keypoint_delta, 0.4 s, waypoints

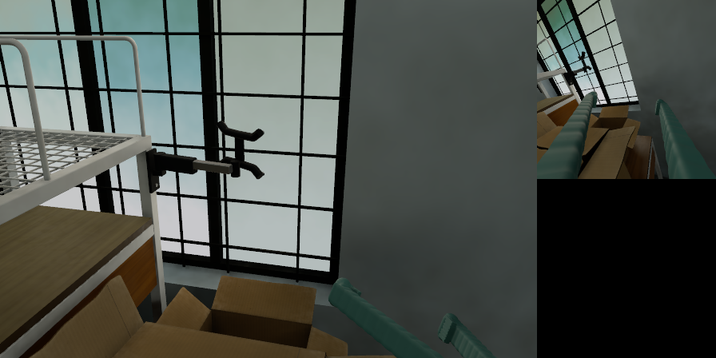R 216 448 606, -18 20 96, 92 39 9, 190. Camera 1688, 0 33 94, 100 0 0

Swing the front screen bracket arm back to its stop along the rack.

R500401500499501500499501500
